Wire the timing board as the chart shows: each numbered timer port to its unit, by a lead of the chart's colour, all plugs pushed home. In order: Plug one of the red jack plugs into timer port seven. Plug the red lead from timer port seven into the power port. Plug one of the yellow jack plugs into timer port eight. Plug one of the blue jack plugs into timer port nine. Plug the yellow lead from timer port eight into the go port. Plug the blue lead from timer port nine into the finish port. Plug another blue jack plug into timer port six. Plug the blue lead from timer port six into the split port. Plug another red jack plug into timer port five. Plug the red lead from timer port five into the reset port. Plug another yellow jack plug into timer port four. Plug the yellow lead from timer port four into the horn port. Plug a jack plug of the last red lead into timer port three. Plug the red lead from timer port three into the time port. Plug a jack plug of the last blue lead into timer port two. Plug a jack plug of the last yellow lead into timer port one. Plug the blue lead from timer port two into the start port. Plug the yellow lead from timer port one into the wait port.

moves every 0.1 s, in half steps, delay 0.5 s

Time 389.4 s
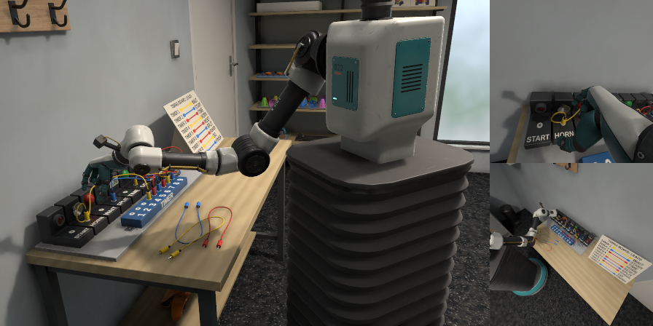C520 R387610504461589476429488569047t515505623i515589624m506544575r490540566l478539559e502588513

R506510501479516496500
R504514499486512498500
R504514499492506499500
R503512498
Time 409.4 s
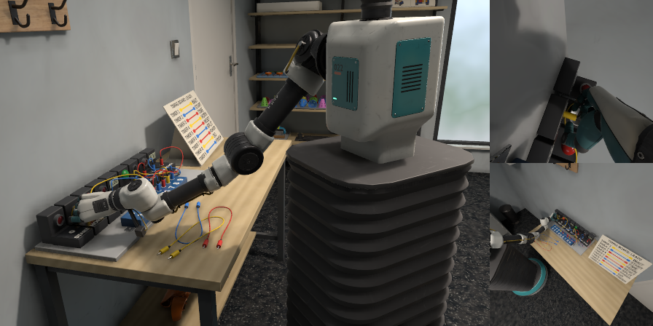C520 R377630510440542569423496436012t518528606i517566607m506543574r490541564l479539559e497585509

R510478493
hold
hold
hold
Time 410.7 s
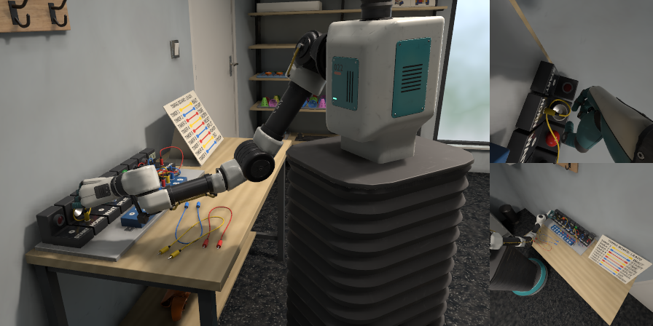C520 R383618506442545568422492438011t518528607i517566607m506543574r490541566l479539559e505590508

R550494522466518498500
R551494521466518498500
R551494521467516500500
R553494523467516500500
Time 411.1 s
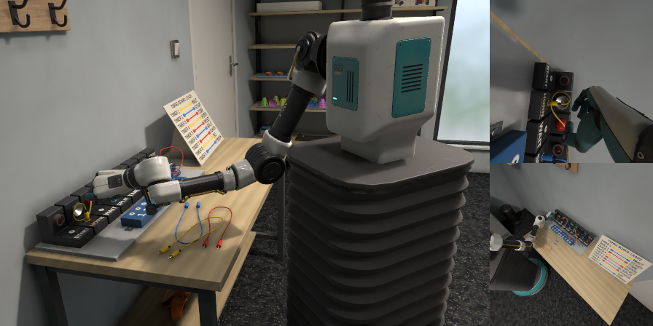C520 R392617510449560562416480450011t518528607i517566607m506543574r490541566l479539559e513594513

R553494523466518498500
R550494522466518498500
R550494522464518500500
R553496523464516500500
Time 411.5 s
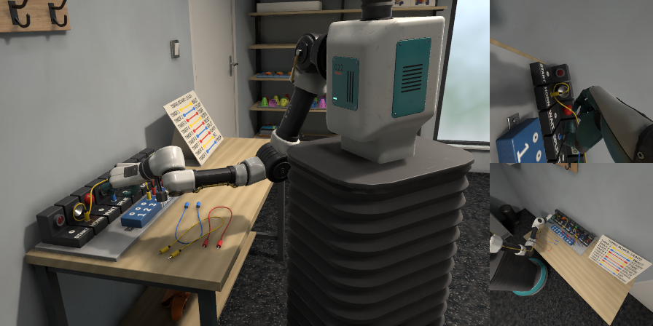C520 R405617515457577548410469470011t518528607i517566607m506543574r490541566l479539559e523596524

R553496523466516498500
R553496523466516498500
R550496522467516500500
R546496520470516500500
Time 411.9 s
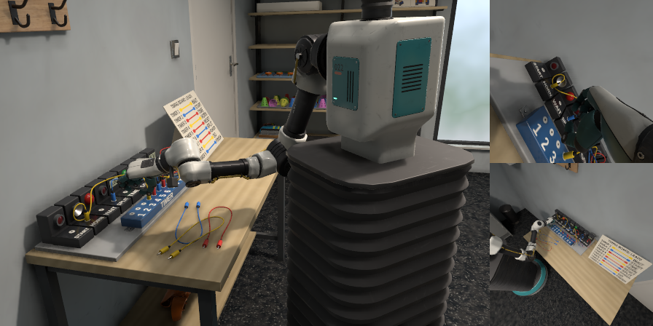C520 R416616519463587531407464490011t518528607i517566607m506543574r490541566l479539559e531595537

R538496516474512499500
R527498512482508499500
R518498507489506499500
R508498501494504499500
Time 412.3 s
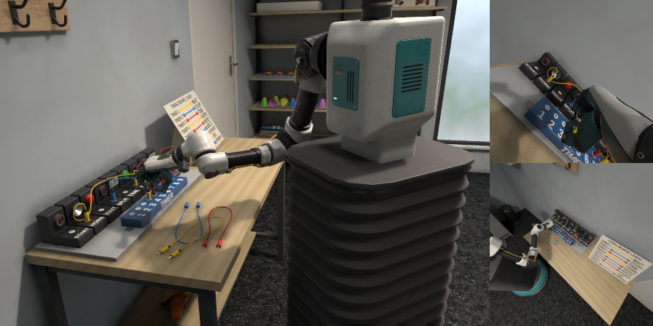C520 R426616523465593514407464508011t518528607i517566607m506543574r490541566l479539559e537590549

hold
hold
hold
hold
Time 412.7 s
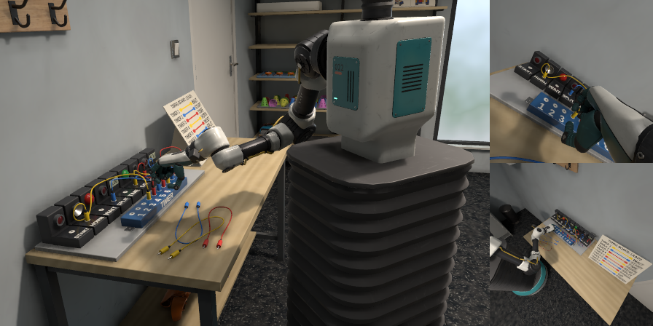C520 R434616527466594499408467523011t518528607i517566607m506543574r490541566l479539559e542579564

hold
R498500497
hold
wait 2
B497501504
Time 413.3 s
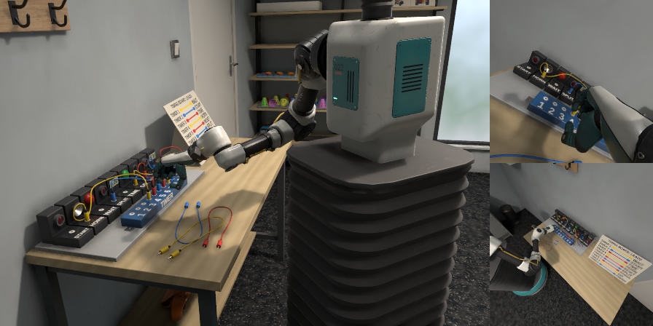C520 R435616527466594498409468526011t518528607i517566607m506543574r490541566l479539559e542578565

B489502516
R503496498 B477504533
B466506548
B457507560
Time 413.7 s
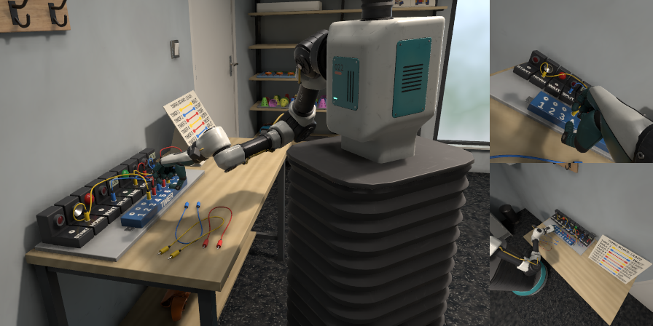C520 R435617527466594498409468526011t518528607i517566607m506543574r490541566l479539559e542579565

B453507566
B453506566
R497500500499500498500 B457506560
B465505550
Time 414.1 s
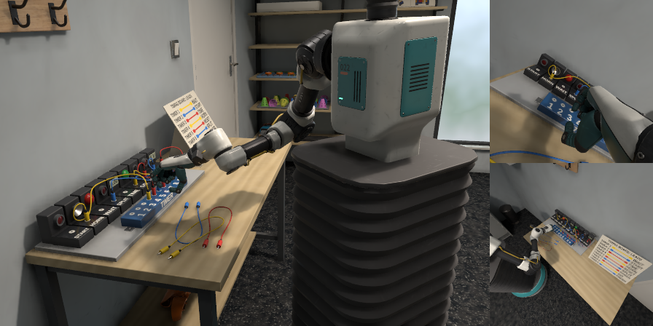C520 R438617517467594495407468517011t518528607i517566607m506543574r490541566l479539559e543578564

B475504536
B487502519
hold
hold
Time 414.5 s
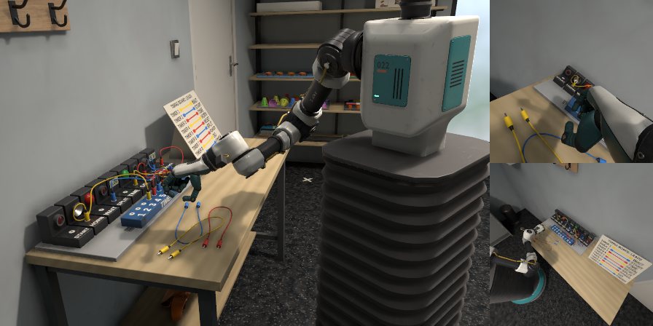C520 R450616499468594489405468501011t518528607i517566607m506543574r490541566l479539559e543578564

hold
hold
hold
hold
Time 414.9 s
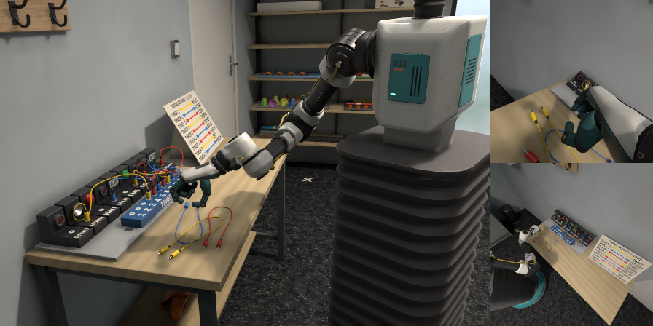C520 R457617491470594486405468493011t518528607i517566607m506543574r490541566l479539559e543579563

hold
hold
R509500498498502497500
R517504499494504495500
